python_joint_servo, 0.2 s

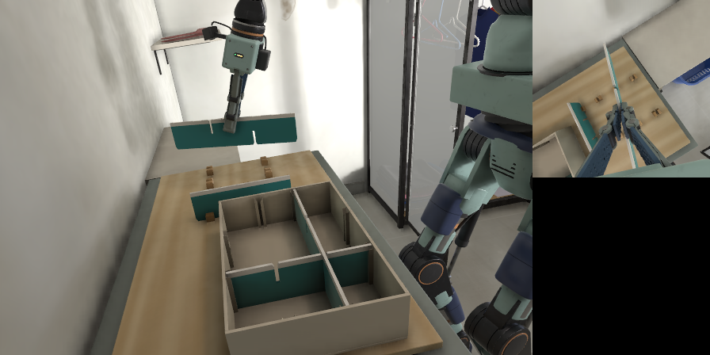R joints 9 32 -10 101 5 27 5, 593 -186 979, 31 -15 -94, -43 -90 0, 3. Torso joints 394. Base. Camera 709 569 1213, -20 -87 -44, -95 29 -13
arm.servo_j([0.158, 0.563, -0.178, 1.768, 0.094, 0.474, 0.081])
arm.gripper.move(0.003)
torso.move(0.394)
base.move(0.000, 0.000, 0.000)

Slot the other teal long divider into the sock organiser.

arm.servo_j([-0.073, 0.575, -0.326, 1.773, 0.067, 0.499, 0.387])
arm.gripper.move(0.000)
